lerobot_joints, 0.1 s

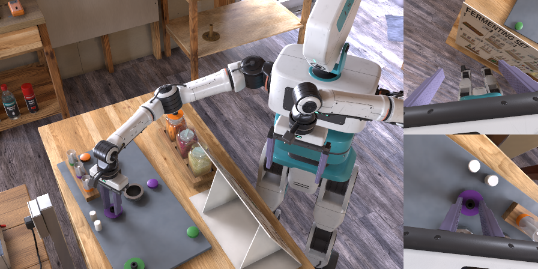R joints 70 54 -66 46 -104 83 -1, 552 -556 37, 9 -1 -100, -15 -99 0, 38. L joints 128 9 -97 71 -54 102 -117, 441 18 374, 0 0 -100, 0 -100 0, 128. Torso joints 406. Base. Camera 1362 165 1374, -66 -30 -69, -41 91 -1
{"right_j1.pos": 70.1, "right_j2.pos": 54.1, "right_j3.pos": -65.7, "right_j4.pos": 46.4, "right_j5.pos": -103.7, "right_j6.pos": 82.6, "right_j7.pos": -1.1, "right_grip.pos": 30, "left_j1.pos": 128.4, "left_j2.pos": 9.1, "left_j3.pos": -97.0, "left_j4.pos": 70.8, "left_j5.pos": -53.8, "left_j6.pos": 101.7, "left_j7.pos": -116.8, "left_grip.pos": 100, "t1.pos": 406.2, "forward.pos": 0.0, "left.pos": 0.0, "turn_left.pos": 0.0}

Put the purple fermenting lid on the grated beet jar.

{"right_j1.pos": 70.1, "right_j2.pos": 54.0, "right_j3.pos": -65.7, "right_j4.pos": 46.3, "right_j5.pos": -103.7, "right_j6.pos": 82.6, "right_j7.pos": -1.1, "right_grip.pos": 29, "left_j1.pos": 128.4, "left_j2.pos": 9.1, "left_j3.pos": -97.0, "left_j4.pos": 70.7, "left_j5.pos": -53.8, "left_j6.pos": 101.7, "left_j7.pos": -116.8, "left_grip.pos": 100, "t1.pos": 406.2, "forward.pos": 0.0, "left.pos": 0.0, "turn_left.pos": 0.0}
